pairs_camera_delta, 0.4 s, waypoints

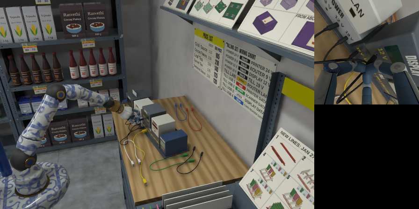R -120 102 1614, 67 46 58, 67 -3 -74, 0, tips 0 -9 134, 4 2 132, -8 5 134. Base. Camera 1790, -2 -89 -46

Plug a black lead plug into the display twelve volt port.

position x=+8 y=-1 z=+3 rotation rx=+0.0 ry=+0.0 rz=+0.1 grip=+5 thumb thumb_x=+0 thumb_y=+15 thumb_z=-11 index index_x=-16 index_y=-9 index_z=-15 middle middle_x=+19 middle_y=-12 middle_z=-18 | base forward=+0 left=+0 turn_left=+0.0
